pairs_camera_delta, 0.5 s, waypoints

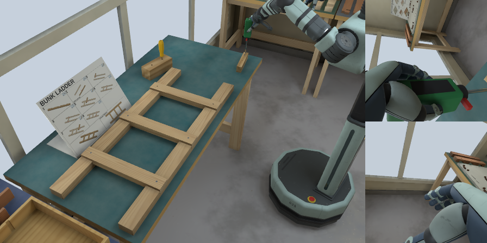R 805 -727 2094, -42 78 46, -39 -62 68, 78, tips 12 -6 104, 18 84 105, 3 84 106, -10 85 103. L 393 -544 1913, -42 52 74, -30 69 -66, 36, tips 10 -20 104, 21 -68 106, 4 -69 107, -12 -94 101. Base. Camera 1102, 0 -74 -67

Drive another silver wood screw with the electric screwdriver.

R: position x=+0 y=+0 z=+0 thumb thumb_x=+0 thumb_y=-1 thumb_z=+0 index index_x=+0 index_y=+0 index_z=+0 ring ring_x=+0 ring_y=+0 ring_z=+0 | L: position x=+0 y=+5 z=+5 rotation rx=-0.1 ry=-0.3 rz=+0.3 grip=-15 thumb thumb_x=+3 thumb_y=-37 thumb_z=-17 index index_x=-2 index_y=+18 index_z=-3 middle middle_x=+0 middle_y=+14 middle_z=-3 ring ring_x=+0 ring_y=+1 ring_z=+0 | base forward=+0 left=+0 turn_left=+0.0
